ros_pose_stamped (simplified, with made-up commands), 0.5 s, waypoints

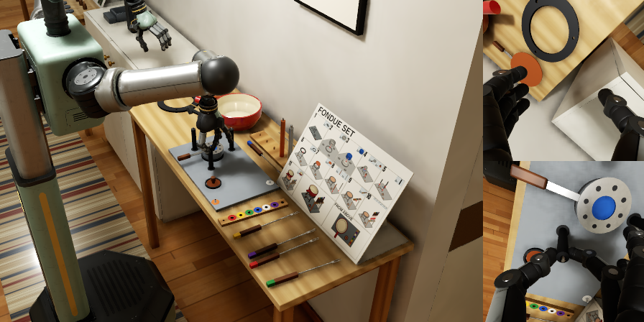R 422 -196 98, 0 0 -100, 91 42 0, 10, tips 0 -15 144, 23 78 145, 0 12 146, -23 78 145. L 492 422 203, 24 -24 -94, -53 78 -33, 88, tips 0 54 145, 23 -52 147, 0 -52 147, -23 -52 147. Base. Camera -223 -1559 1135, 40 71 -59, 87 -49 -1
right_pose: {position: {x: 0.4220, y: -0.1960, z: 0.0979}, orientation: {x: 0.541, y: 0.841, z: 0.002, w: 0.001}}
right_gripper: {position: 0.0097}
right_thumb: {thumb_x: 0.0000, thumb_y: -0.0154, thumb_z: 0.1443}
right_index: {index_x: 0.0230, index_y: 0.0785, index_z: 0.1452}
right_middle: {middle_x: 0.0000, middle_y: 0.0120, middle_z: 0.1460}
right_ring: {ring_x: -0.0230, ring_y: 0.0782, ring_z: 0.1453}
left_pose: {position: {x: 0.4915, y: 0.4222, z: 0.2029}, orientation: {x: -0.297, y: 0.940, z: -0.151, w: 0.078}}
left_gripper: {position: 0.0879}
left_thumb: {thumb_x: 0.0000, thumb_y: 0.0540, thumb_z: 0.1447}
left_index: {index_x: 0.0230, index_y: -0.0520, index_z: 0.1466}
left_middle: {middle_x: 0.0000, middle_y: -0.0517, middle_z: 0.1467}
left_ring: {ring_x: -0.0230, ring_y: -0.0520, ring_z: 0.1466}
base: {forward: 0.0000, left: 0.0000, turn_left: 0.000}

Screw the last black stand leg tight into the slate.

right_pose: {position: {x: 0.4220, y: -0.1958, z: 0.1053}, orientation: {x: 0.541, y: 0.841, z: 0.001, w: 0.001}}
right_gripper: {position: 0.0149}
right_thumb: {thumb_x: 0.0000, thumb_y: -0.0192, thumb_z: 0.1447}
right_index: {index_x: 0.0230, index_y: 0.0793, index_z: 0.1448}
right_middle: {middle_x: 0.0000, middle_y: 0.0153, middle_z: 0.1461}
right_ring: {ring_x: -0.0230, ring_y: 0.0786, ring_z: 0.1448}
left_pose: {position: {x: 0.4915, y: 0.4220, z: 0.2030}, orientation: {x: -0.297, y: 0.940, z: -0.150, w: 0.078}}
left_gripper: {position: 0.0888}
left_index: {index_x: 0.0230, index_y: -0.0524, index_z: 0.1466}
left_middle: {middle_x: 0.0000, middle_y: -0.0520, middle_z: 0.1467}
left_ring: {ring_x: -0.0230, ring_y: -0.0523, ring_z: 0.1466}
base: {forward: -0.0001, left: 0.0001, turn_left: 0.000}
